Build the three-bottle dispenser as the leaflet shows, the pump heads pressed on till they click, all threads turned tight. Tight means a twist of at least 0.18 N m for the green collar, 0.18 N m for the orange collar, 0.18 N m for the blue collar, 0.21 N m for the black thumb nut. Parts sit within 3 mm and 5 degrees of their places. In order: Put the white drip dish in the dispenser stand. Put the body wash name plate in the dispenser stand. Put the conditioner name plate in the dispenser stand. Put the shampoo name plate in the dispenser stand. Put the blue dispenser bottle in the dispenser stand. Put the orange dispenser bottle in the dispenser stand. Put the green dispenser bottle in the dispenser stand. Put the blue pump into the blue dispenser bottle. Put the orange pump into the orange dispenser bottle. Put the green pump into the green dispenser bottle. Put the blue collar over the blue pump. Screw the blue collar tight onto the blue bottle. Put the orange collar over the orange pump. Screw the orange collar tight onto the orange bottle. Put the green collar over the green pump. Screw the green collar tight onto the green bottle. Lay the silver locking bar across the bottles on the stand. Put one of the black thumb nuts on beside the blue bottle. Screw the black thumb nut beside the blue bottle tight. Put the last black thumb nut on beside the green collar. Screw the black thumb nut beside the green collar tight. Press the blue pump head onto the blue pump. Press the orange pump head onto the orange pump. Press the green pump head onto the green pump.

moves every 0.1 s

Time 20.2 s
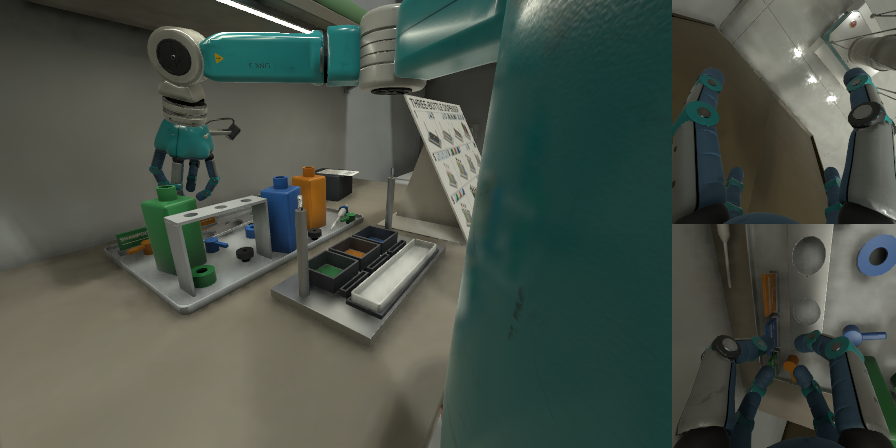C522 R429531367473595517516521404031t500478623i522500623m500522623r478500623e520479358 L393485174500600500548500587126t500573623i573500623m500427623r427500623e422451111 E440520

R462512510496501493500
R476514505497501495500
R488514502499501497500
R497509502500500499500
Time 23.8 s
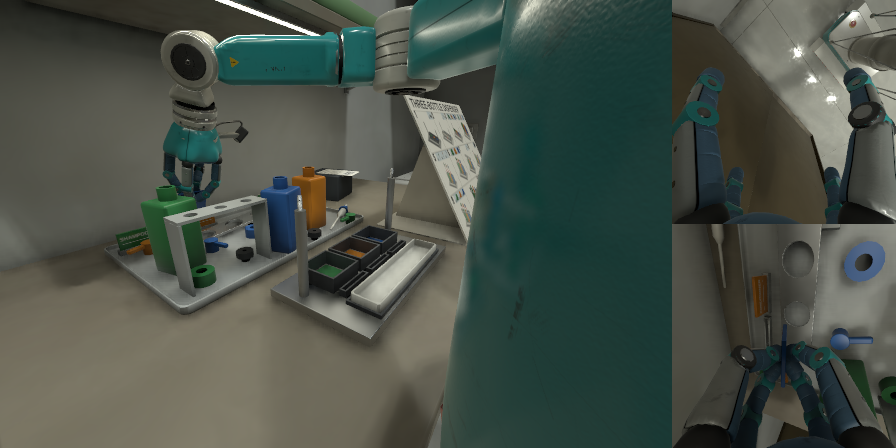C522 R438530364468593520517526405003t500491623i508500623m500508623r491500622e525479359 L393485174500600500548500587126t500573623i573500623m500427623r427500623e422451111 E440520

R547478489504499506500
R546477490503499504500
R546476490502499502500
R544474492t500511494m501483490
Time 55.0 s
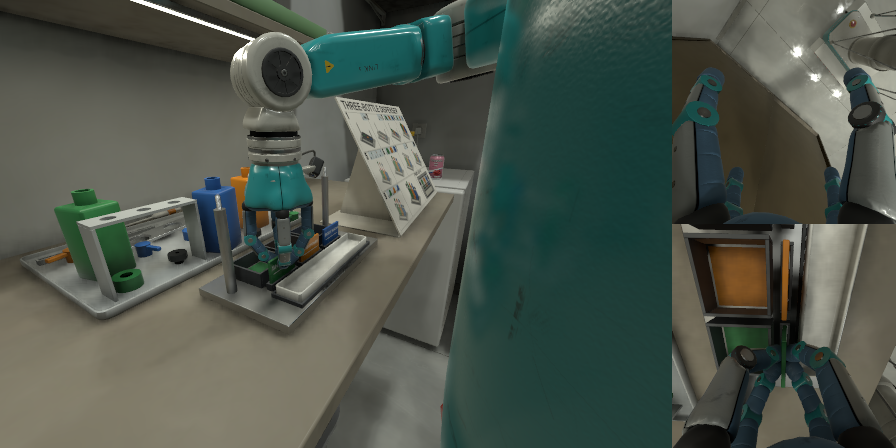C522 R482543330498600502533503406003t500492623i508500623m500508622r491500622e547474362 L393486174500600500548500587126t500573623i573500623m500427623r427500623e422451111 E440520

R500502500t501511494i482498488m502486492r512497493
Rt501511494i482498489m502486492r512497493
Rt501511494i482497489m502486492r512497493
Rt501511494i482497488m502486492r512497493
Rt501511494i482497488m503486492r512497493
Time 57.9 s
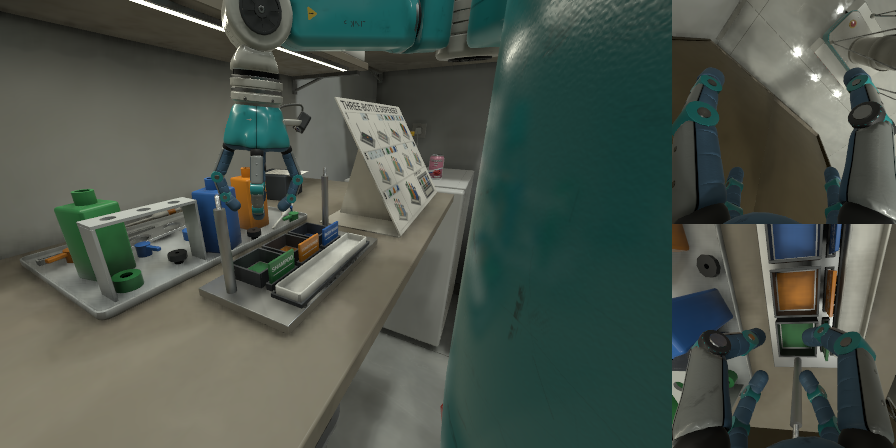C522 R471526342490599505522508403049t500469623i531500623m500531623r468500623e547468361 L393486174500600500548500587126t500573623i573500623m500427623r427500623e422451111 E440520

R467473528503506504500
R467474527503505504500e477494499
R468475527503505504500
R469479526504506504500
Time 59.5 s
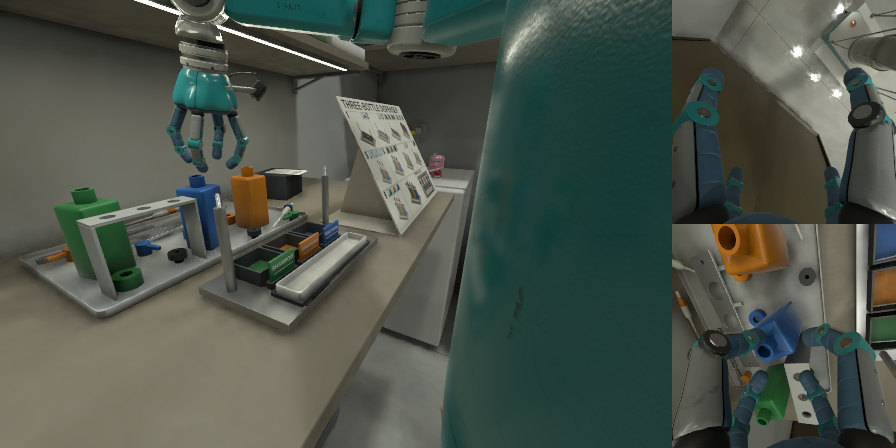C522 R448515360482597515507517402049t500469623i531500623m500531623r468500623e531467360 L393485174500600500548500587126t500573623i573500623m500427623r427500623e422451111 E440520

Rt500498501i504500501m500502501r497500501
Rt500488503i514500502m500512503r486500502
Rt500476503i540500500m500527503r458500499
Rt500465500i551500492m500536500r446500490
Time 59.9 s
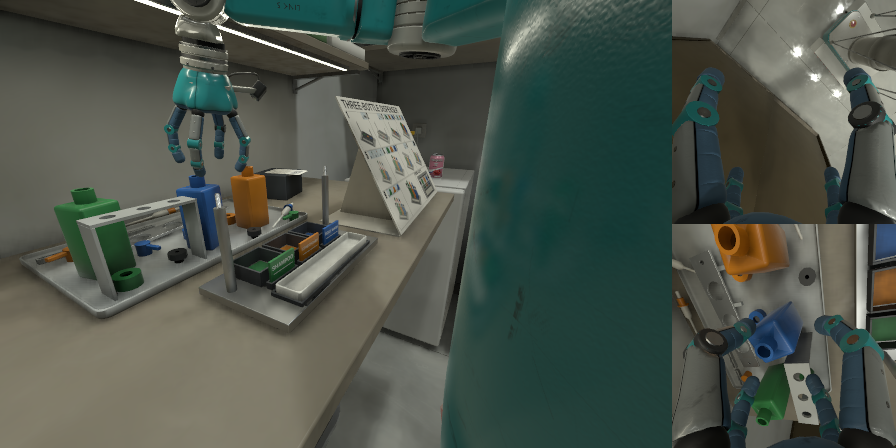C522 R448515360482597515507517402082t500452626i555500627m500547627r444500627e531467360 L393485174500600500548500587126t500573623i573500623m500427623r427500623e422451111 E440520

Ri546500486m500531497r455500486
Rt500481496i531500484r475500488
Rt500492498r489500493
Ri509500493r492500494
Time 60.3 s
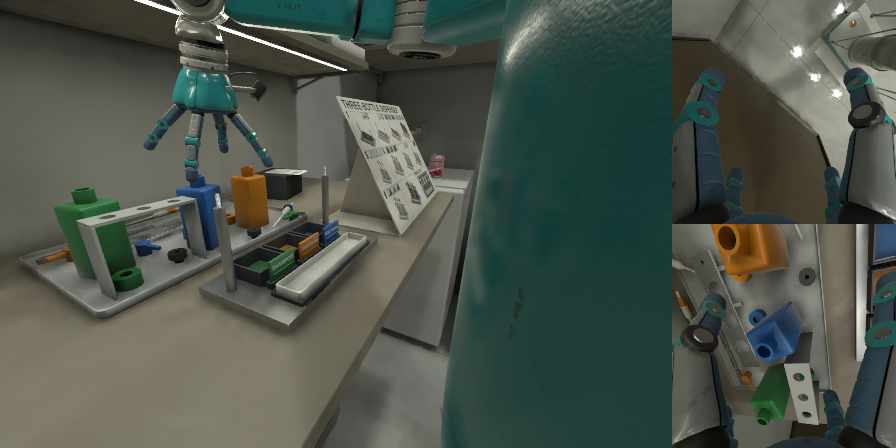C522 R448515360482597515507517402126t500428623i593500611m500572623r409500613e531467360 L393485174500600500548500587126t500573623i573500623m500427623r427500623e422451111 E440520

Rr494500495
R500499500499501504500t500511500m500492500
R496499502497504509500t500512500m500488500
R493499504495508515500t500511500m500489500
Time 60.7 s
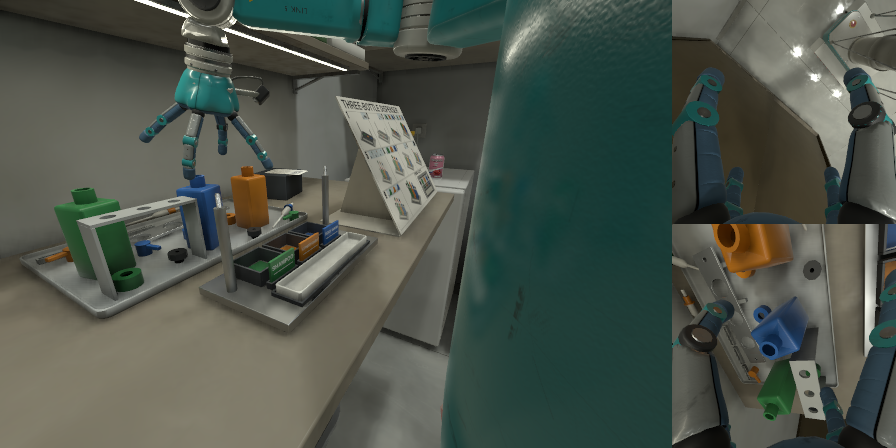C522 R447515360473596513502514401112t500438624i596500608m500563624r404500609e533468361 L393485174500600500548500587126t500573623i573500623m500427623r427500623e422451111 E440520

R489500505493510521500t500508499m500490499
R489500506493510521500t500506499m500489499
R491500505494508517500t500505500m500489500
R494500502496505511500t500505500m500488500
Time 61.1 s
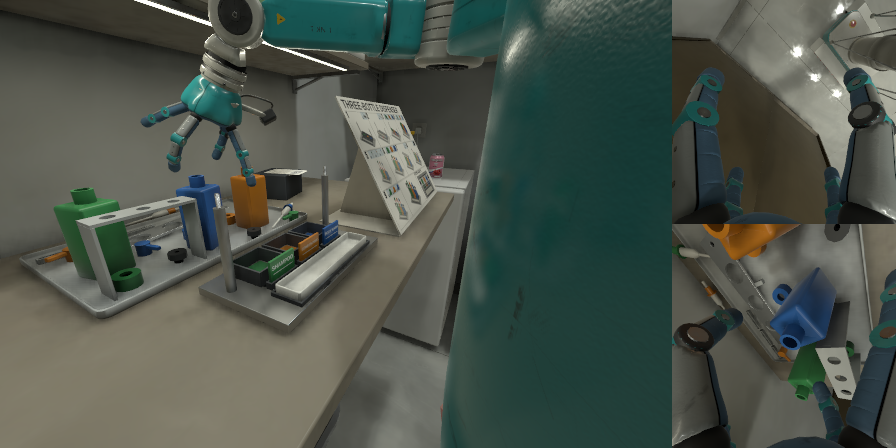C522 R441515362450586508486501401092t500445623i596500608m500551623r404500609e540471362 L393485174500600500548500587126t500573623i573500623m500427623r427500623e422451111 E440520

R497499500498503506500t500507500m500487500
Rt500508500m500488500
R501498500500500500500t500508500m500488500
Rt500508500m500490500
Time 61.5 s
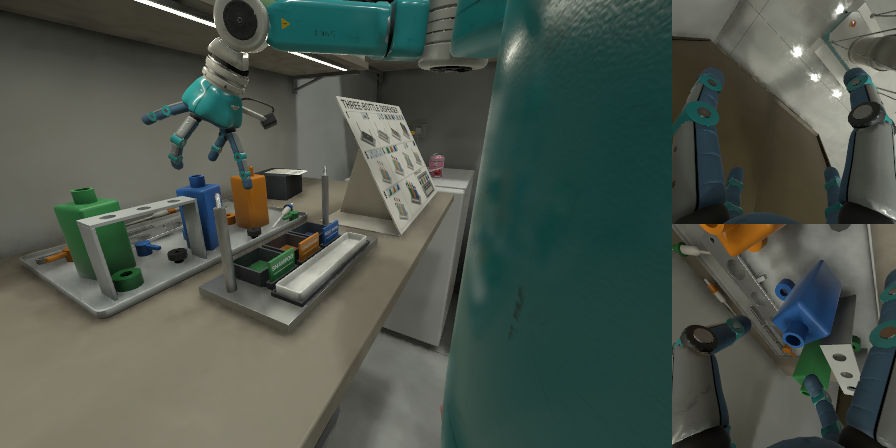C522 R441515362448585508484500401069t500454623i596500608m500537623r404500609e542471362 L393485174500600500548500587126t500573623i573500623m500427623r427500623e422451111 E440520

Rt500507500m500495500
Rt500511500m500496500
Rt500506500m500499500
Rt500503499i499500501m500492498r501500501
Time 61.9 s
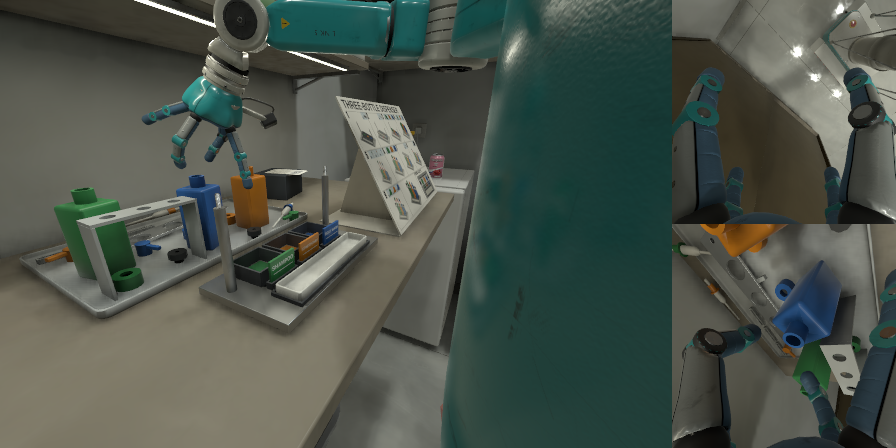C522 R441515362448585508485500401055t500464623i596500608m500532623r404500609e542471362 L393485174500600500548500587126t500573623i573500623m500427623r427500623e422451111 E440520

Rt500503500i501500500m500499500r499500500
R501500499t500504499i500500501m500496499
R500505499t500502500m500499501
R500511499500501500500t500505500m500496501
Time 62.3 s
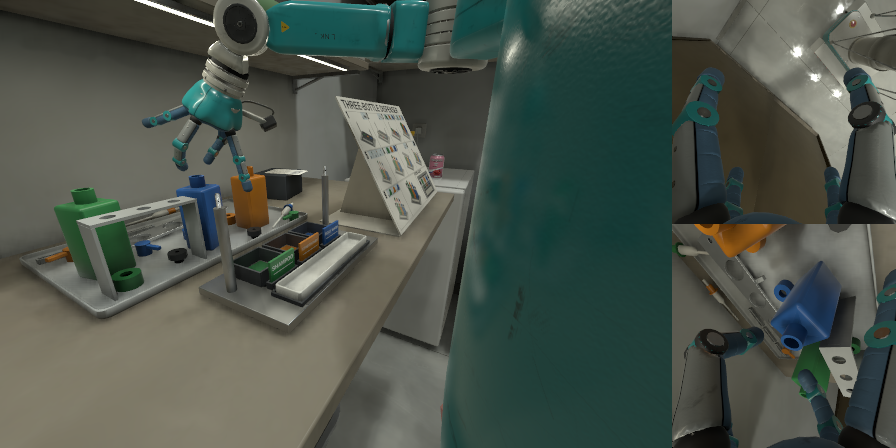C522 R441517362448585508484500401049t500467623i596500609m500529623r405500609e542472362 L393485174500600500548500587126t500573623i573500623m500427623r427500623e422451111 E440520

R501514499500502499500
R501513499t500504500i501500499m500495500
R500509499t500505500m500494500
R500506499m500494500
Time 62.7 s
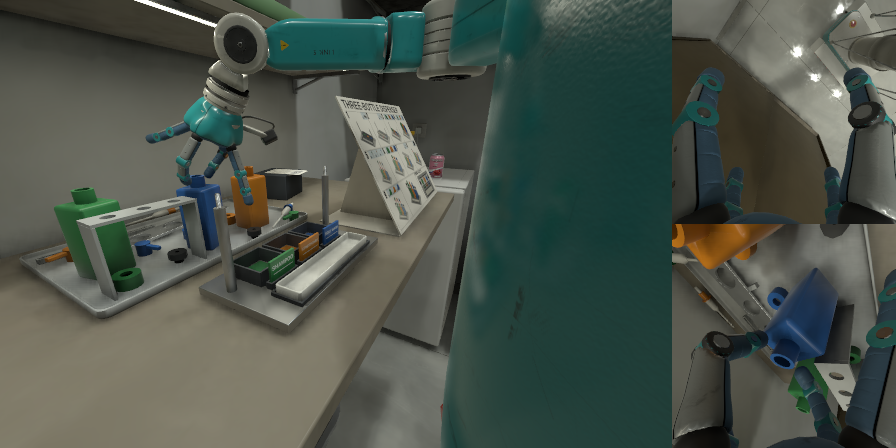C522 R441522362449585509483500401037t500472623i596500609m500523623r405500610e541474362 L393485174500600500548500587126t500573623i573500623m500427623r427500623e422451111 E440520

R501503500t500504500m500495500
Rt500504500m500494500
Rt500504500m500494500
Rt500504500m500494500
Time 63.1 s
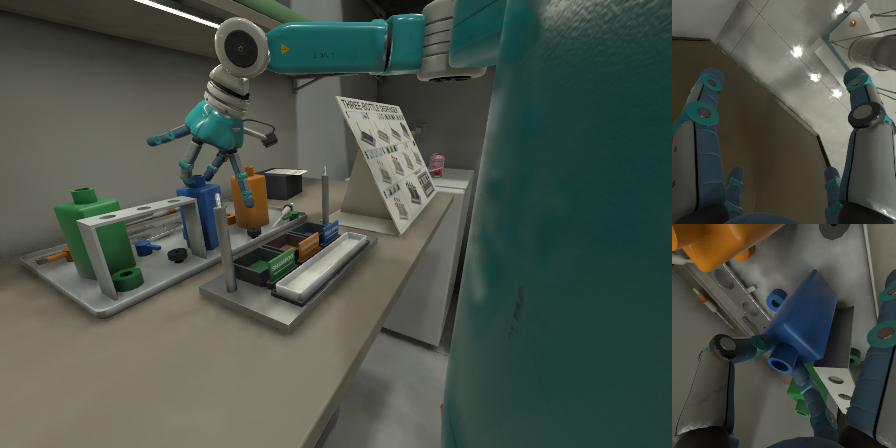C522 R441523362449585509483500401026t500477623i596500608m500517624r405500610e541474362 L393485174500600500548500587126t500573623i573500623m500427623r427500623e422451111 E440520

Rt500504500m500494499
Rt500504500m500494499
Rt500504500m500494499
Rt500505498i499500501m500492496r499500499
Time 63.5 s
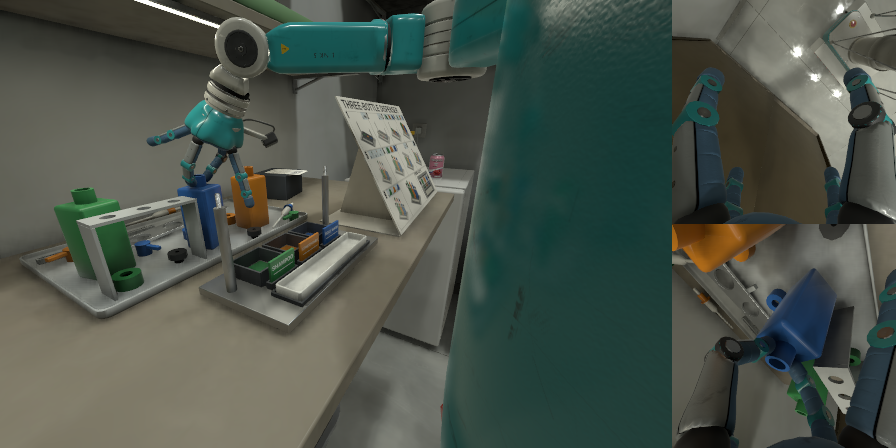C522 R441523362449585509483500401020t500480624i596500608m500514624r405500610e541474362 L393485174500600500548500587126t500573623i573500623m500427623r427500623e422451111 E440520

Rt500510495i495500504m500484491r502500501
Rt500515491m500477484r505500504
Rt500516492i495500504m500478486r506500505
Rt500516492i495500504m500477486r505500503
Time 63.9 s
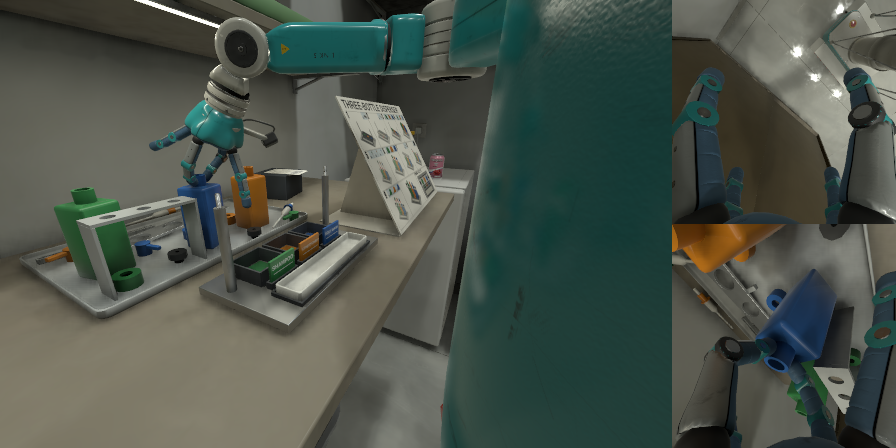C522 R441523362449585509483500401017t500481622i591500612m500512622r412500615e541474362 L393485174500600500548500587126t500573623i573500623m500427623r427500623e422451111 E440520

Rt500516492i495500504r503500502
Rt500517491i494500504m500477485
Ri494500504m500476484r505500503
Ri494500504
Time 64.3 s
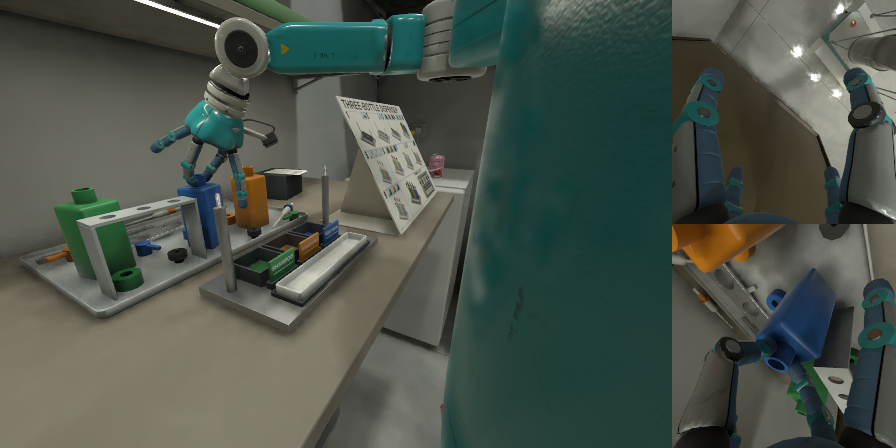C522 R441523362449585509483500401017t500481622i585500617m500512623r416500618e541474362 L393485174500600500548500587126t500573623i573500623m500427623r427500623e422451111 E440520

Ri494500503
Ri494500503r504500502
hold
Ri495500502r503500502
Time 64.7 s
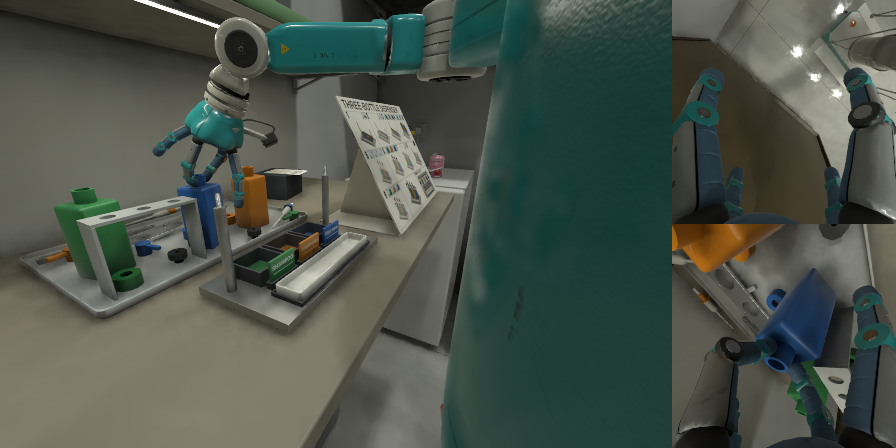C522 R441523362449585509483500401017t500481622i579500620m500512623r420500620e541474362 L393485174500600500548500587126t500573623i573500623m500427623r427500623e422451111 E440520

R501497500
R505490499500501500500
R511483499500503501500
R525480500500505501500r499500499
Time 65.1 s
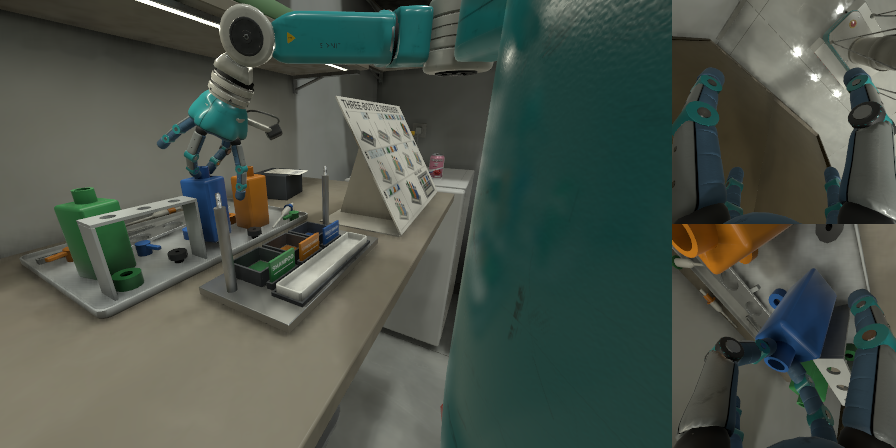C522 R444519362448585510480500402017t500481622i576500621m500512623r421500621e544472362 L393485174500600500548500587126t500573623i573500623m500427623r427500623e422451111 E440520

R539480500500507500500
R548482499500508500500
R552484499500508500500r501500500
R555487499500508500500
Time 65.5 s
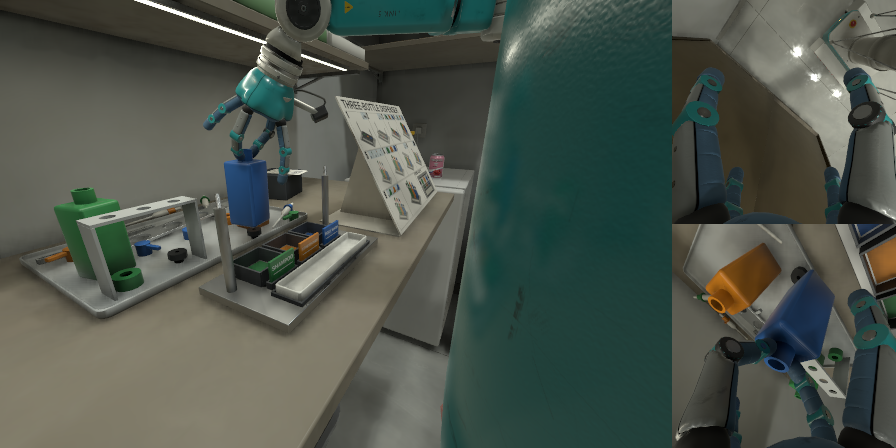C522 R465512363450585516468500405017t500481622i576500621m500512623r421500621e562463359 L393485174500600500548500587126t500573623i573500623m500427623r427500623e422451111 E440520

R555489499499508500500r503500501
R552492500499508500500
R546496500500508500500
R532505500500506499500
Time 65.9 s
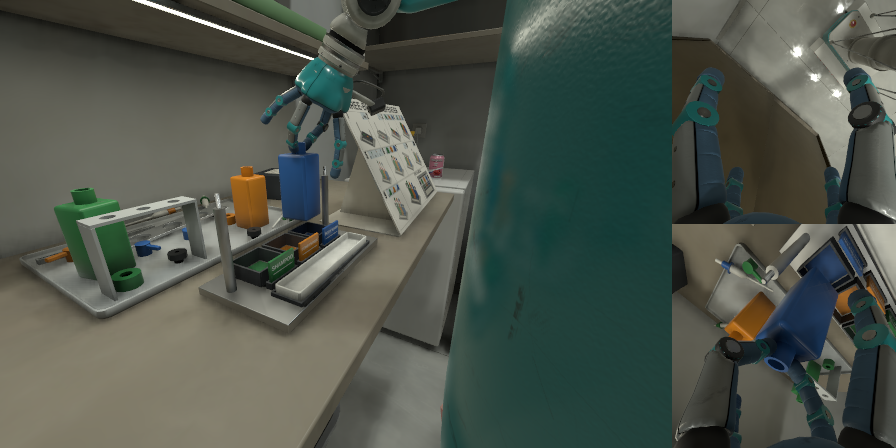C522 R486510364452585522457499410017t500481622i576500621m500512623r424500621e581449347 L393485174500600500548500587126t500573623i573500623m500427623r427500623e422451111 E440520

R517511500499503499500
R507509500
R502503500
hold
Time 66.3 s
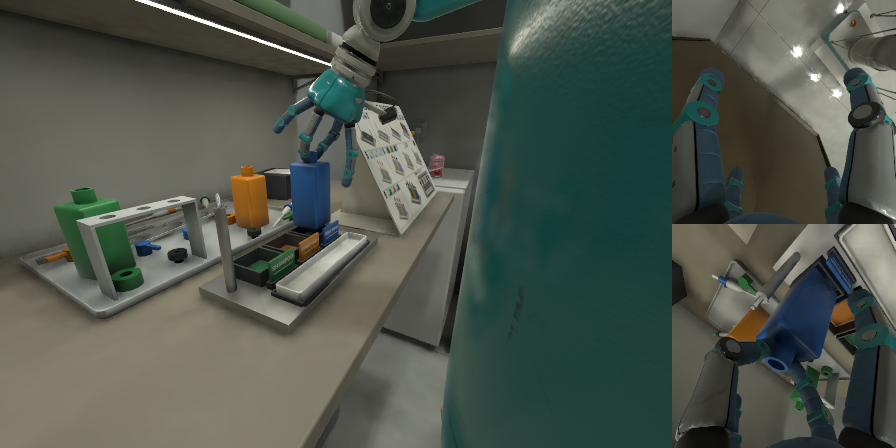C522 R489514363453586522456498410017t500482622i576500621m500512623r424500621e584446344 L393485174500600500548500587126t500573623i573500623m500427623r427500623e422451111 E440520

hold
hold
hold
R500498500
